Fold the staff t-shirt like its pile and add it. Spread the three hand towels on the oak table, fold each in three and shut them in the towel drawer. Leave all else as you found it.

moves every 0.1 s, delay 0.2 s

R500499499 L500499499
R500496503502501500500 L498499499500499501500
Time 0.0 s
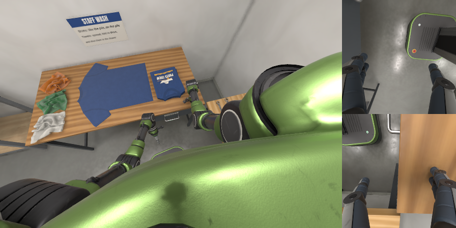C567 R542731367500600500461500592126t500425646i512574647m488574647e542646302 L465744304500600500539500408126t500575645i512426647m488426647e446651243 E478567

R500491511506503499500t500501500i500499500m500499500 L496499500501497501500t500499500i500501500m500501500
R500487516508505499500t500503501i500498501m500498501 L494499501502495503500t500497501i500502501m500502501
R500487517510506498500t500506503i500495502m500495502 L492498501502493503500t500493503i500505502m500505502
R501488516510508498500t500502501i500498501m500498501 L490498501503491505500t500498501i500502501m500502501
R502489515510510498500t500506502i500495501m500495501 L488497501503490505500t500494502i500505502m500505502
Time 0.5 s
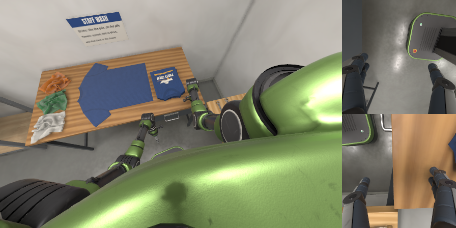C567 R542729371501600506465495593126t500427646i512572647m488572647e542646302 L464744305498600501542502409126t500573646i512427647m488427647e446651243 E478567

R502489514510512498500t500498499i500502499m500502499 L486496502503488506500t500502499i500499499m500499499
R503490513511513497500t500507502i500495502m500495502 L484495502504487506500t500493502i500506502m500506502
R504490513512515497500t500499497i500500498m500500498 L483495501504485507500t500501498i500500498m500500498
R504489512512516497500 L481494501504483508500t500500499i500500499m500500499
R505488512512518498500t500498498i500500498m500500498 L480492500505481508500t500494501i500505501m500505501
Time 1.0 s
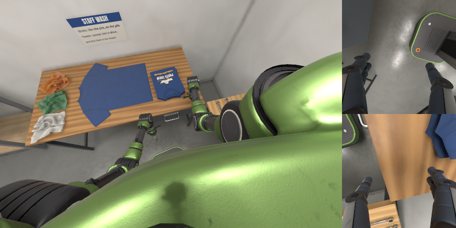C567 R543725378506598520479482596118t500433648i512568649m488568649e543647300 L458743306490599504556509417118t500567648i512432649m488432649e445652239 E478567

R505487511512519498500t500501500 L479491499505480508500t500500499i500499499m500499499
R506487510512520499500t500511503i500493502m500493502 L479491498505479508500t500495501i500504501m500504501
R506487508512521499500t500503501i500498501m500498501 L480490498505478507500t500502497i500499498m500499498
R506487506512522499500t500509502i500493502m500493502 L480489497505478507500t500500499i500501499m500501499
R506487505511522500500t500498498i500499499m500499499 L481488496505478507500t500500499i500501499m500501499
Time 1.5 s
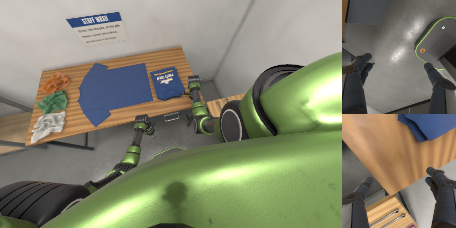C567 R546720384516593533504466594111t500437647i512564648m488564648e543648297 L449740306477597505575521437113t500565647i512435648m488435648e444652233 E478567

R505487503510522500500t500499498 L481488495504478506500t500497499i500503499m500503499
R505487502510522501500t500498498i500500498m500500498 L482488495504478506500i500504499m500504499
R505487501510522501500t500502499i500498499m500498499 L483488493504478505500t500496500i500504500m500504500
R505487500509522502500t500504500i500496500m500496500 L484487493505478505500t500497501
R504488497508522503500t500504500i500496500m500496500 L485486492505478504500t500489501i500508501m500508501
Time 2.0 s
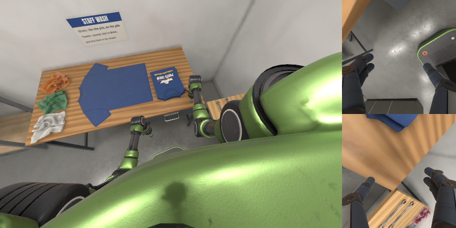C567 R548715386528587540532452582107t500437646i512561647m488561647e544649293 L441735304467594502588532465106t500562645i512439646m488439646e443653227 E478567

R503488496508522503500t500506501i500495501m500495501 L486486492505477503500t500497500i500503500m500503500
R503488495508522504500t500513501i500490501m500490501 L486486491505477503500t500491501i500508501m500508501
R502489495507522504500t500501500i500499500m500499500 L487485491505477503500t500500499i500502499m500502499
R502489493506522505500t500507500i500494500m500494500 L488485490505477502500t500498500i500502500m500502500
R501489493506522505500t500499499i500499499m500499499 L489485490504477501500t500489499i500509500m500509500
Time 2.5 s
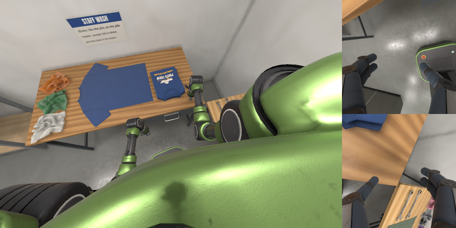C567 R550710385537584540558446561088t500448647i512553648m488553648e544650288 L435729301462593497593538497090t500553647i512446647m488446647e444653220 E478567

R500490492506522506500t500502500 L491485490504477501500t500499500i500501500m500501500
R499491491505523507500t500511499i500491500m500491500 L491484490505478501500t500492500i500508500m500508500
R498491490505523507500t500501500i500499500m500499500 L492484490505478500500t500502499i500500499m500500499
R497491489504522507500t500508499i500493500m500493500 L493484490505478500500
R496491489504522508500t500497500i500500499m500500499 L494483491505477499500t500502500i500500499m500500499
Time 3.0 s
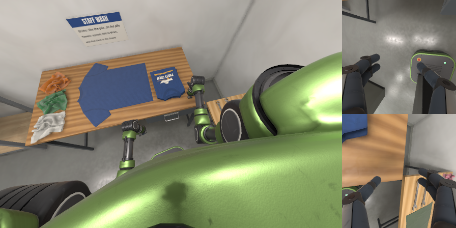C567 R550706383542585533578448534076t500454646i512547647m488547647e544651284 L431723297463592490588538530077t500547646i512453647m488453647e445652213 E478567

R495491488503522509500t500500499 L495483490505477499500t500499500i500501500m500501500
R494491488503522509500i500499500m500499500 L496482491506477498500t500497500i500502500m500502500
R493491488503521509500i500499500m500499500 L496483490506478497500t500491500i500507501m500507501
R492491488502521510500t500503500i500497500m500497500 L497482491506478497500t500498500i500502500m500502500
R491491488502521511500t500508500i500494500m500494500 L498482491506478497500t500491499i500508500m500508500
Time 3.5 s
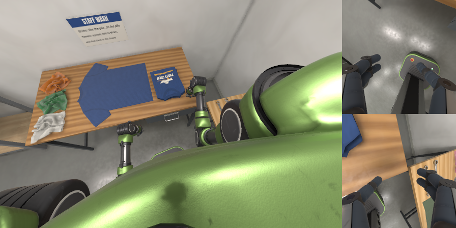C567 R549702378541588524590457505074t500454645i512546646m488546646e545652280 L429716294469594486573533559076t500546645i512453646m488453646e446651207 E478567

R490491488501521511500t500503500i500498500m500498500 L499481493506478496500t500499500i500503500m500503500
R489491487501521512500t500510499i500492500m500492500 L499481493506478496500t500494500i500504500m500504500
R488490487500521512500t500501500i500497500m500497500 L499480494507478495500t500500501i500501500m500501500
R487490487500521513500t500505500i500496500m500496500 L500480494507479495500t500499500
R486490488500520513500t500499501 L500480494507479495500t500498500i500502500m500502500
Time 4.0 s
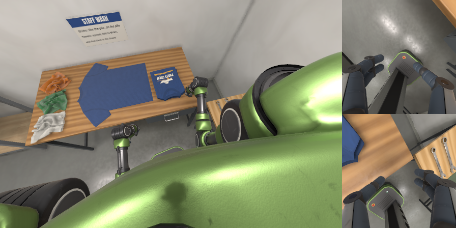C567 R544699373532594514593471476060t500463645i512539646m488539646e545652276 L428708291479597486552523582061t500539645i512460647m488460647e448649200 E478567

R485490488500519513500t500501500i500499500m500499500 L501480495507480494500t500494499i500505500m500505500
R485490489499517512500t500502500i500499500m500499500 L501480495507481494500t500498500i500502500m500502500
R485490490499516512500t500506500i500496500m500496500 L502480497507483494500t500492499i500506500m500506500
R487491490498514511500t500502500i500498500m500498500 L502482497506485495500t500500501i500501500m500501500
R488492491498513510500t500507499i500493499m500493499 L501484498505486495500t500497500i500503500m500503500
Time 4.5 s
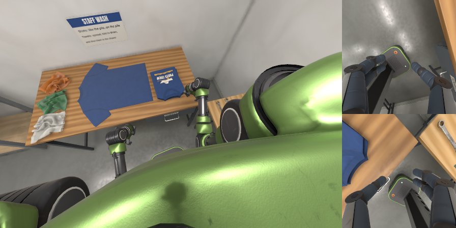C567 R538695368518598506586488451056t500464645i512537646m488537646e545653272 L429700289490599491527511596055t500535645i512463647m488463647e452647195 E478567

R489493492498511509500t500498500i500498500m500498500 L501486498505488496500t500502500i500501500m500501500
R490494493499510508500t500498500 L501487498504490496500t500501500i500502500m500502500
R491495494499508507500 L501488499504491497500i500501500m500501500
R493497495499507506500 L501490498503493497500
R495498496499505504500 L501493498502495498500
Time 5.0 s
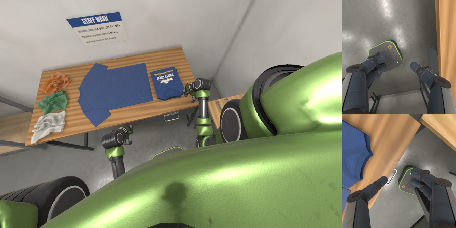C567 R533692365505600502577497437050t500466645i512533646m488533646e545653269 L429694289498600498510503599050t500534645i512466647m488466647e454646191 E478567

hold
hold
hold
hold
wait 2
R501499498 L500499499
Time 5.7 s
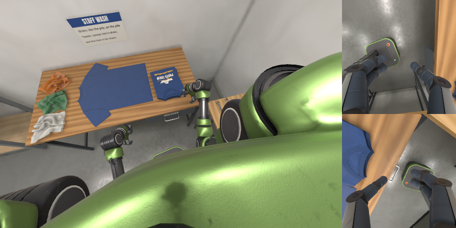C567 R531692364500600500574500433050t500466645i512533646m488533646e545653267 L430692289500600500504500600050t500534646i512467647m488467647e455645189 E478567

hold
hold
R500499499
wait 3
B503504499
B509511498
B515519496
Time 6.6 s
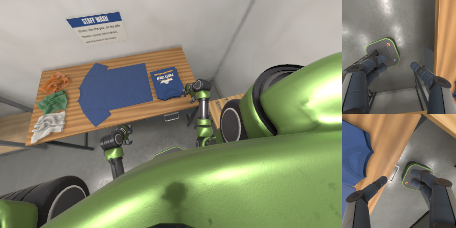C567 R531692364500600500574500433050t500466645i512533646m488533646e545653267 L430692289500600500504500600050t500534646i512467647m488467647e455645189 E478567

B521526495
B526533494
B531538492
B535543491
L500500500 B538547491
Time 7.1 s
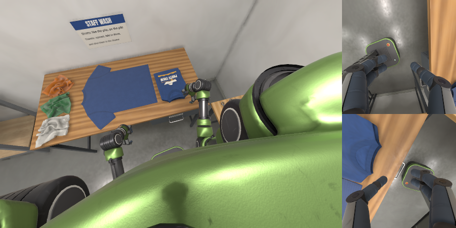C567 R530691364500600500574500433050t500466645i512533646m488533646e547653267 L429692289500600500504500600050t500534646i512467647m488467647e457645189 E478567

B541550490
B543552489
B543554489
B543554489
B543553489
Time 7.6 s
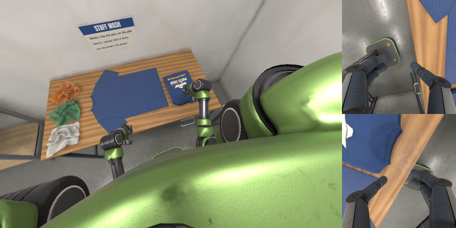C567 R531692364500600500574500433050t500466645i512533646m488533646e548653267 L430692289500600500504500600050t500534646i512467647m488467647e458645188 E478567

B542551490
B539548491
B536544491
B532540492
B528535493
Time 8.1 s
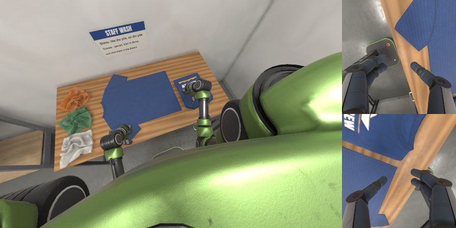C567 R532692364501600500574500433050t500466645i512533646m488533646e549653266 L430692289500600500504500600050t500534646i512467647m488467647e459645188 E478567

B523528494
B517521495
B511514497
B505507499
hold
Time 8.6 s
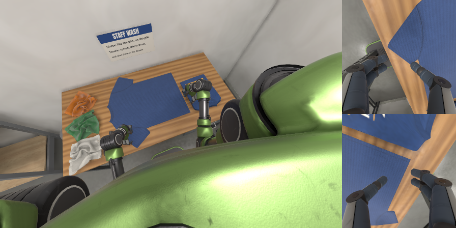C567 R532691363501600500574500433050t500466645i512533646m488533646e547653267 L431692288501600500504500600050t500534646i512467647m488467647e457645189 E478567

hold
hold
hold
hold
hold
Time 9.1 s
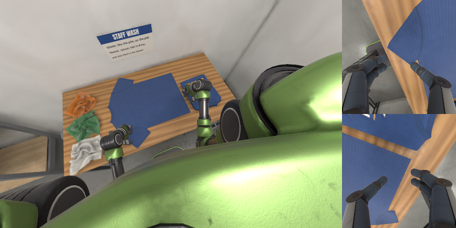C567 R531692364500600500574500433050t500466645i512533646m488533646e544653267 L429692289500600500504500600050t500534646i512467647m488467647e454645190 E478567

hold
hold
hold
E504499
E523495
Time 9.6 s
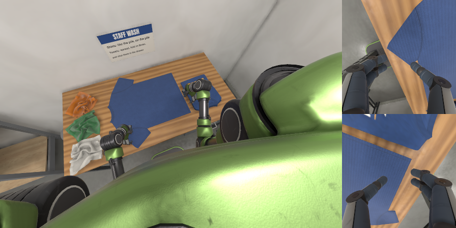C567 R531692364500600500574500433050t500466645i512533646m488533646e545653267 L430692289500600500504500600050t500534646i512467647m488467647e455645189 E478567

E551490
E575486
E580485
E562488
hold
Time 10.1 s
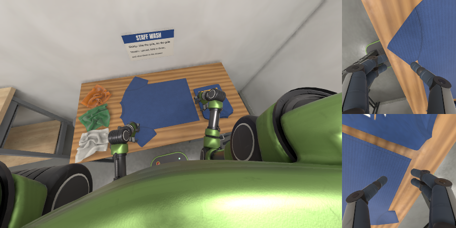C565 R558692353500600500558500418050t500466645i512533646m488533646e551653256 L443692302500600500526500597050t500534646i512467647m488467647e446646199 E490565

hold
hold
hold
hold
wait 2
R500502499 L500502499
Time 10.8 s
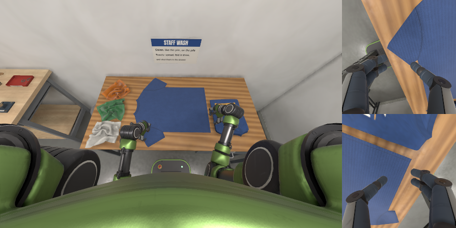C563 R577693341500600500543500410050t500466645i512533646m488533646e554654246 L455693309500600500541500591050t500534646i512467647m488467647e441646208 E500563

R500507499e500508500 L500507499e500508500
R500515499e500516500 L500516499e500516500
R500524499e500524500 L500524499e500524500
R500531499e500527499 L500531499e500527500
R500532499e500528499 L500532499e500528500
R499531499e500528499 L500532499e500528500
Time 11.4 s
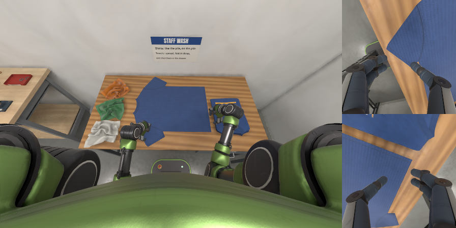C563 R577693341500600500543500410050t500466645i512533646m488533646e554654246 L455693310500600500541500591050t500534646i512467647m488467647e441646208 E500563

R499528499e500528500 L499528499e500528500
R499527499e500528500 L499527499e500528500
R500527499e500528500 L499526499e500528500
R500527499e500528500 L500527499e500528500
R500527499e500528500 L500527499e500528500
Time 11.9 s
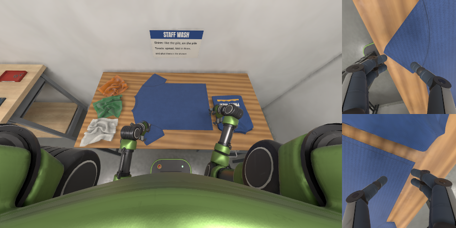C563 R577694341500600500543500410050t500466645i512533646m488533646e554653246 L455695309500600500541500591050t500534646i512467647m488467647e441645208 E500563

R500523499e500528501 L500524499e500528501
R500517500e501525502 L500518499e500525501
hold
hold
hold
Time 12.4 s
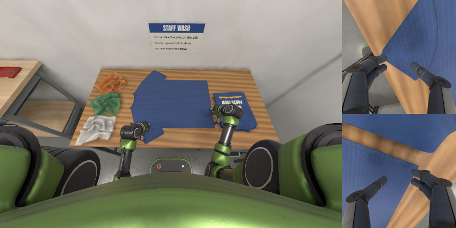C563 R577693341500600500543500410050t500466645i512533646m488533646e554653246 L455693309500600500541500591050t500534646i512467647m488467647e441645208 E500563

hold
R499502496 L501502499i500501500m500501500
R499504494 L503505498t500499500
R499508490t500504500i500497500m500497500 L504509498
R499511488t500502500i500498500m500498500 L505511497
R498513488t500504500i500496500m500496500 L506513497t500496499i500503499m500503499
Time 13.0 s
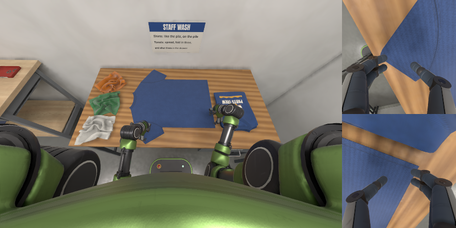C563 R577693341500600500543500410050t500466645i512533646m488533646e554654246 L455693309500600500541500591050t500534646i512467647m488467647e440646208 E500563

R498514489t500499500i500500501m500500501 L506515497t500499500i500502500m500502500
R499515491t500500501i500499500m500499500 L505515497t500496500i500503500m500503500
R499516493500501500500t500499500 L503516498500501500500t500501500i500501500m500501500
R500516495 L501515498t500501500
R500515498 L500515499
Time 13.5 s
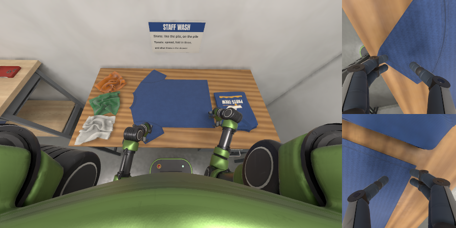C563 R576698336500600500543500410046t500468645i512531647m488531647e552654241 L457699309500600500541500591045t500531645i512469646m488469646e438646207 E500563

R500513499i500501500m500501500 L500513499
R500510499 L500510499
R499507499
hold
L500501499
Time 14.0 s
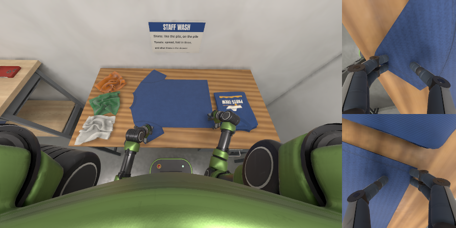C563 R576704335500600500542500409045t500468645i512531647m488531647e551654240 L458705308500600499542500591045t500532645i512470646m488470646e438646207 E500563

R500500499 Lm500499500
hold
Rt500500501
L500501500i500499501m500499501
R500501499
R500501500t500504500i500497500m500497500 L500502500t500497500i500502500m500502500
R499501501t500510498i500492499m500492499 L501502501t500490498i500507498m500507498
Rt500518495i500486497m500486497 Lt500482495i500514497m500514497
R499501502t500522492i500483495m500483495 L501502502t500477492i500518495m500518495
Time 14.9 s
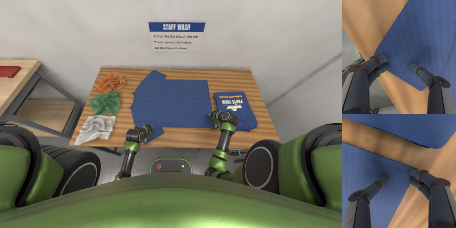C563 R576705336500600500542500409045t500469646i512530646m488530647e551654240 L458705309500600500542500591044t500531645i512470647m488470647e438646208 E500563

R499501502t500516495i500486497m500486497 L501501502t500481493i500516496m500516496
R499500502t500505500i500494500m500494500 L501500503t500492498i500509498m500509498
R499499502t500499502i500499501m500499501 L501499502t500500502i500503501m500503501
R499499502t500492504i500505502m500505502 L501499502t500508505i500495503m500495503
R498499502t500489504i500507503m500507503 L501499502t500513506i500491504m500491504
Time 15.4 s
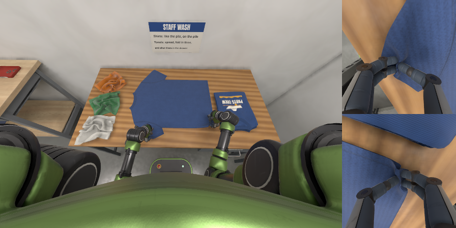C563 R576706336500600500542500409004t500491639i512512643m488512643e551654240 L458706309500600499542501591001t500507638i512489642m488489642e438646208 E500563

R498500502t500489504i500508503m500508503 L501500502t500513505i500490503m500490503
R498500502t500495503i500504502m500503502 L501500502t500507503i500494502m500494502
R499500502t500497502m500501501 L501501501t500504502i500496502m500496502
R499501502t500502500i500499500m500498500 L501501501t500499500i500500501m500500501
R499501502t500509497i500492498m500492498 L501501502t500491497i500507498m500507498
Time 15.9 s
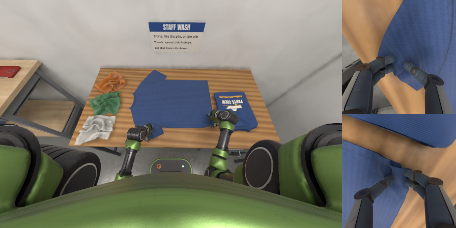C563 R575705337500600500542500409021t500480645i512518646m488519646e552654241 L459705311500600500542500591019t500519644i512482645m488482645e438647210 E500563

R498501503t500516493i500486495m500486495 L501502502t500482493i500514495m500514495
Rt500518492i500485495m500484494 L501501502t500478490i500518493m500518493
R498500502t500515493i500487495m500486495 L501500502i500515495m500514495
R499500502t500511496i500491497m500490497 L501500502t500491496
R499500502t500513494i500489496m500488495 L501500502t500489495i500511496m500510497
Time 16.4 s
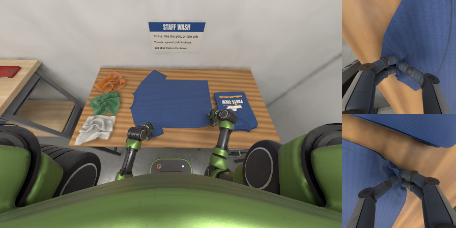C563 R575705338500600500542500409000t500492641i512509643m488509644e552654242 L459706311500600499542500591000t500504639i512492643m488492642e438647210 E500563

R499499502t500514493i500488496m500487495 L501500502
R499499502t500515492i500487495m500486494 L501500502t500488494i500512495m500511496
R499500502 L501500502t500487494
R499500501t500516492m500486494 L501500501m500512495
Li500513494
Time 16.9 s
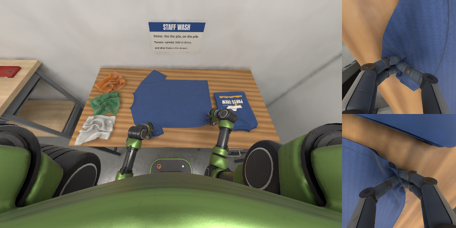C563 R575705339500600500543500409000t500493641i512507644m488509644e552654243 L460706313500600500542500591000t500504640i512493644m488493643e438648212 E500563

Ri500487494 Lm500512495
Rm500485493 Li500513494
Lt500486493i500514494m500513495
Lm500513494
Lt500485492
Li500514493m500514494
hold
hold
Li500515493
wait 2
R500497500 L500496500
R500494501 L500492501
R500491502 L500487503
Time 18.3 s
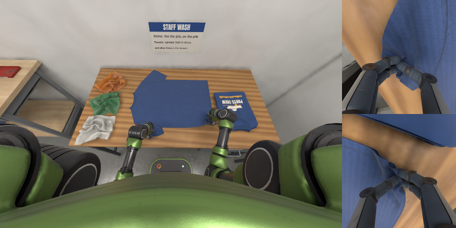C563 R574705340500600500542500409000t500493642i512507644m488509645e553654243 L460706313500600500542500591000t500504641i512494645m488494644e438648212 E500563

R501488502 L500483504
R501486502 L500480504
R501486502 L500480504
R501488502t500516492 L500482503m500514493
R501490502 L500485503
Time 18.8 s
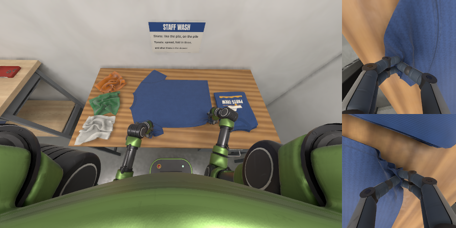C563 R574702341500600500542500409000t500494641i512507644m488507644e553654244 L460701314500600500542500591000t500504641i512494645m488494644e438648213 E500563

R501493501i500486494 L500490501
hold
Rm500485493
Rt500516491
hold
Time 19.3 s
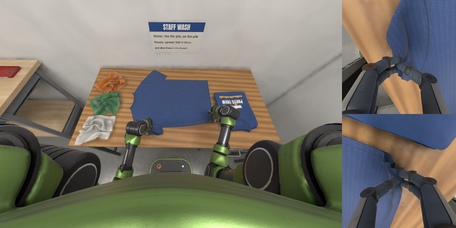C563 R575698342500600500542500409000t500494642i512507645m488507644e553654245 L460695315500600500542500591000t500504641i512494645m488494644e439649215 E500563

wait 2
R500498499 L500496501
R500497500 L500492503
R500495501 L500487505
R501494502 L500483507
R501493503 L500480509
R501492503 L500477511
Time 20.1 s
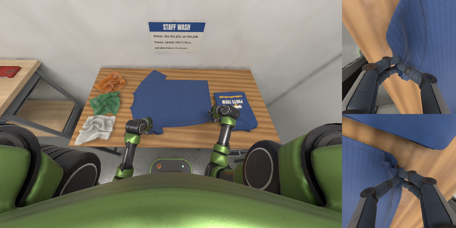C563 R575697342500600500542500409000t500494642i512507645m488507644e554654245 L460693317500600500542500591000t500504641i512494645m488494644e439649216 E500563

R501492504 L500476513
R501491505 L500474516
R501491506 L500475519
R501491507 L500475523
R502492508 L500478526
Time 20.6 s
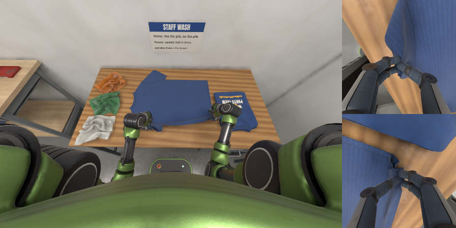C563 R575694344500600500542500409000t500494642i512507645m488507644e554654247 L460683322500600500542500591000t500504641i512494645m488494644e440651223 E500563

R502493509 L500480529
R502494510 L500483532
R501495510 L500484534
R501495511 L500486537
R501495512 L500488538
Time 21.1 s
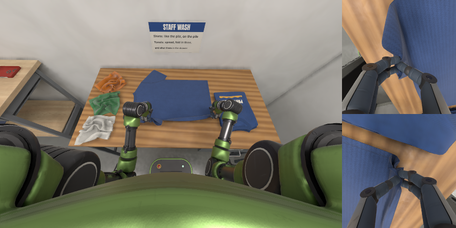C563 R576692347500600500542500409000t500494642i512507645m488507644e556654251 L460675332500600499542500591000t500504641i512494645m488494644e443654238 E500563

R501496512 L500490539
R501496512 L500493539
R501498511 L500496538
R501499511 L500500537
R502500512 L500505537
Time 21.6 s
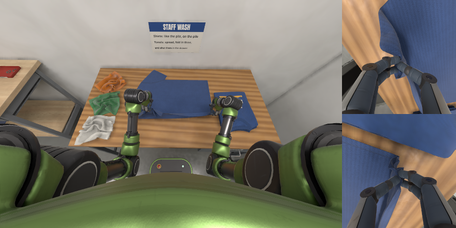C563 R576690353500600500543500409000t500494642i512507645m488507644e557653256 L460671350500600499542501591000t500504641i512494645m488494644e445653256 E500563

R502501512 L500509537
R501503511 L500513537
R501504511 L500515536
R501505511 L500517534
R501505511 L500518533
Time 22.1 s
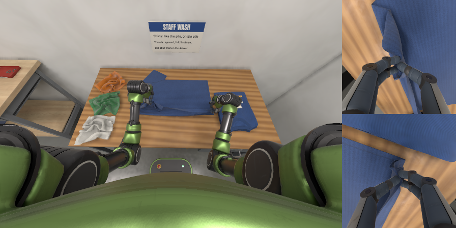C563 R577691358500600500542500409000t500494642i512507645m488507644e559653261 L460674366500600499542501591000t500504641i512494645m488494644e446651269 E500563

R501505510 L500520531
R500506509 L500521528
R500506508 L500522525
R500506507 L500522522
R501506506 L500522519
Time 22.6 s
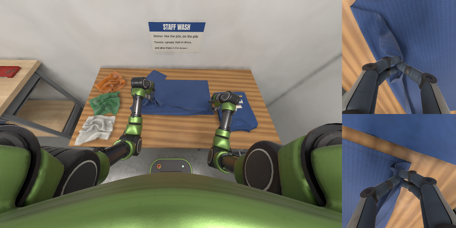C563 R577693362500600500543500409000t500494642i512507645m488507644e560652264 L460681378500600499542501591000t500504641i512494645m488494644e446647279 E500563

R501506505 L500521516
R500505504 L500519513
R500504504 L500517511
R500504503 L500514509
R500503502 L500511506
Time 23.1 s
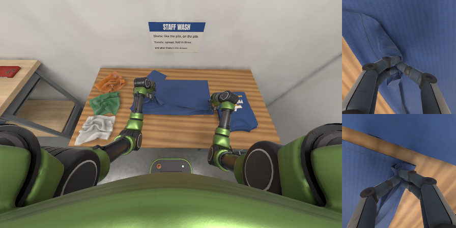C563 R578696365500600500542500409000t500494642i512507645m488507644e560651267 L460691387500600499542501591000t500504641i512494645m488494644e446645285 E500563

L500507503
L500503501501500500500
hold
hold
hold
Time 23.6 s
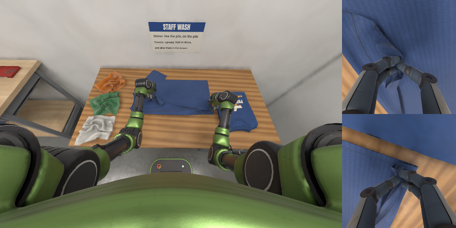C563 R578697366500600500542500409000t500494642i512507645m488507644e560651267 L460695389500600500542500591000t500504641i512494645m488494644e447644287 E500563

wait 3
R500501499 L499501500
R500503500 L499504501
R500506500 L499508502
R500508501 L500511502
R500508501 L500512502
R499508501 L500512502
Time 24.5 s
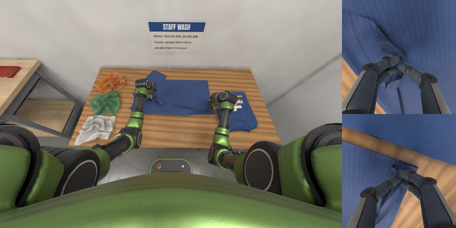C563 R578698366500600500542500409000t500494642i512507645m488507644e560651268 L460697390500600500542500591000t500504641i512494645m488494644e447644288 E500563

R499507501 L500511502
R499506500t500515492i500487494m500487494 L499509501t500486493i500513494m500512494
R500503500t500512494i500489495m500489495 L499506500t500491496i500509496m500508496
Rt500511495i500490496m500490496 Lt500493497i500507497m500507497
Rt500507498i500494498m500494498 L500500500t500497499i500504498m500504498
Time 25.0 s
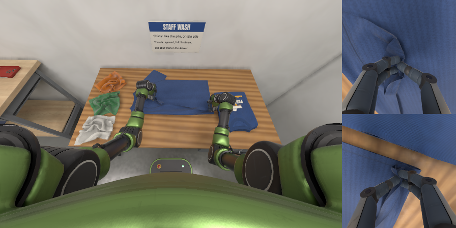C563 R578702367500600500542500409000t500494642i512507645m488507644e560651268 L460702391500600500542500591000t500504641i512494645m488494644e447643289 E500563

Rt500497501i500502500m500502500 L501499500t500505502i500497500m500497501
R499500501t500491503i500507502m500507502 L501499501t500511504i500492502m500492502
Rt500489503i500508502m500508502 L501499502t500512504i500491502m500492502
R498500502t500490502i500508501m500510502 L501500502t500510502i500492501m500492501
R498499502m500509501 L502499503
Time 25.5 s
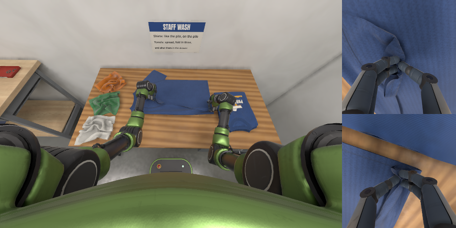C563 R578702367500600500542500409002t500491643i512510645m488509645e560651268 L460702392500600500542500591001t500509643i512491645m488491645e447643289 E500563

R498499502t500495500i500505500m500508500 L502499502t500505500i500495500m500495500
R498499502t500496500i500505500m500504500 L501499502i500496500m500496500
R498499502t500496500i500505500 L501499502t500504500i500495500m500495500
R498499504t500496500i500504500m500502500 L501499503t500503500i500496500m500496500
R499499508 L501500507t500503500i500497500m500497500
